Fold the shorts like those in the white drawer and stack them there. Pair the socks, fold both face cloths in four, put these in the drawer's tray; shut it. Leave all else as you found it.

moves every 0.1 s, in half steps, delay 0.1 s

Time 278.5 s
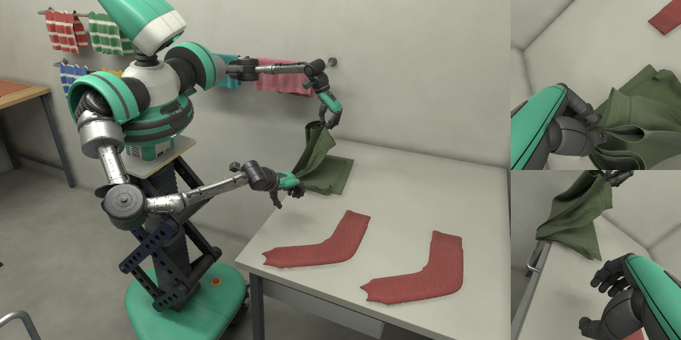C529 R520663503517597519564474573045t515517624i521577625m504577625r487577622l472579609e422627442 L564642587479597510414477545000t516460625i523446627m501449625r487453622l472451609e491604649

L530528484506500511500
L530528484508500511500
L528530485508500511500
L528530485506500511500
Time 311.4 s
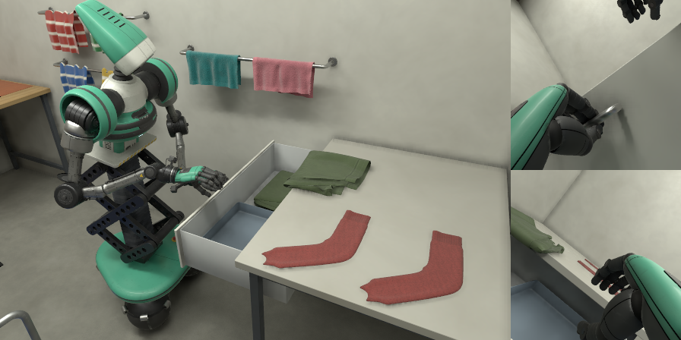C529 R460676542569571489570430489054t515512624i521581625m504582625r487582622l472584609e328683548 L461714591577550460456587523000t515449620i519441625m505445624r487442623l473433609e398683696

Le569484510
L477514508502500504500e581480503
L477514510e580476495
R496496500500500498500 Le579472487
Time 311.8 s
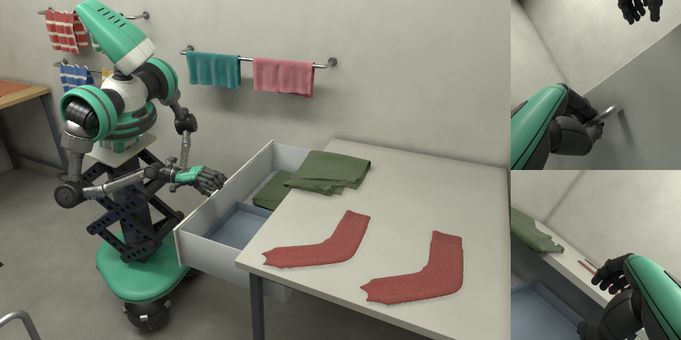C529 R460676542569571489570430489054t515512624i521581625m504582625r487582622l472584609e328683548 L460714591577550460456587523000t515449620i519441625m505445624r487442622l473433609e411680696

Le575472482
L479516510e570472474
R498498502 L479516512e567470466
Le565468460
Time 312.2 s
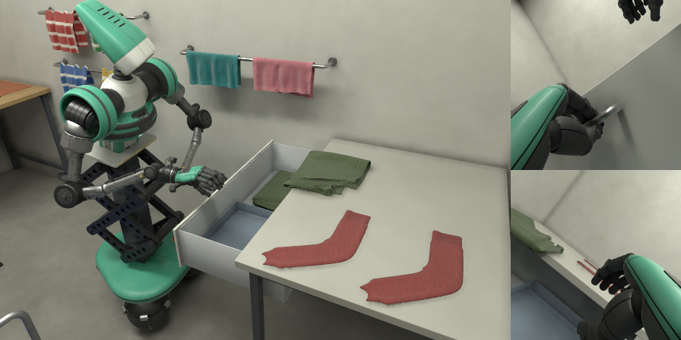C529 R460676542570571489570429489054t515512624i521581625m504582625r487582622l472584609e327683548 L460713591577550459456587523000t515449620i519441625m505445624r487442622l473432609e428674691

Le560466453
Le556464445
L481516514e549462440
L481516514504500502500e543462434
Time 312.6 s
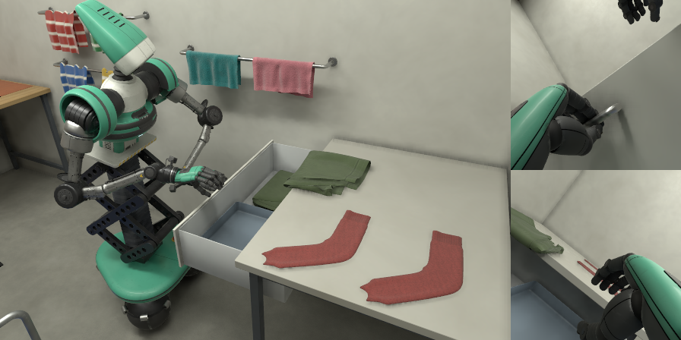C529 R460676542570571489570429489054t515512624i521581625m504582625r487582622l472584609e327683548 L460713591576550459456587522000t515449620i519441625m505445624r487442622l473432609e442665681

Le534464429
L483516513e528466425
L485514513e519466422
L485514515e511466419
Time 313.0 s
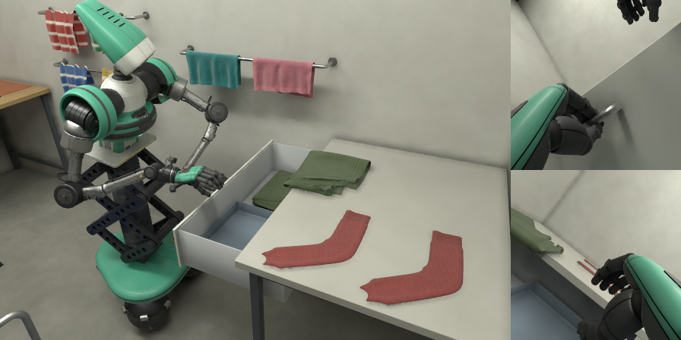C529 R460676542570571489570429488054t515512624i521581625m504582625r487582622l472584609e327683548 L459714590576550458456587523000t515448620i519440625m505445624r487442622l473432609e453653662

L483512515e501482444
hold
L483512515502496502500
hold
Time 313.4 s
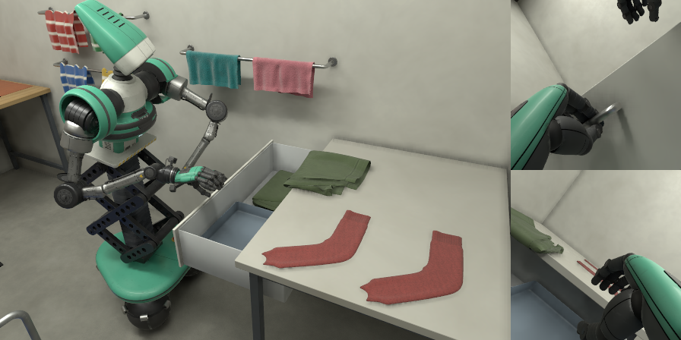C529 R460676542570571489570429488054t515512624i521581625m504582625r487582622l472584609e327683548 L459714590576550459456587523000t515448620i519440625m505445624r487442622l473432609e454650655

hold
Lt504480488i501517493m500506497r500505498l500502500
Lt501495498i500504499m500502500r500501500l500501500
L483512515t500501500i499500500m500499500r500499500l500499500
Lt499502500i499500500m500499500l500499500
